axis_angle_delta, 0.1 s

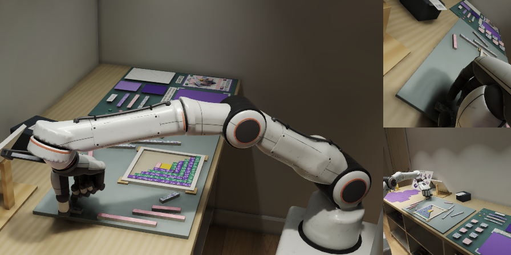R 689 281 25, 0 -1 -100, 16 -99 1, 10, tips 24 44 155, 25 90 157, 9 62 106, -14 57 94, -30 55 84. Base. Camera 101 1226 782, 26 -86 -43, -95 -32 6

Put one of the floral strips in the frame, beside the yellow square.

position: 0.0 -0.1 -0.5; rotation: -0.14 0.11 -0.98 0.5; gripper: 0.6; thumb: 0.0 0.3 0.0; index: 0.1 -0.5 0.0; middle: 0.0 0.0 0.0; ring: 0.0 0.1 0.0; little: 0.0 0.0 0.0
base: 0.0 0.0 0.0
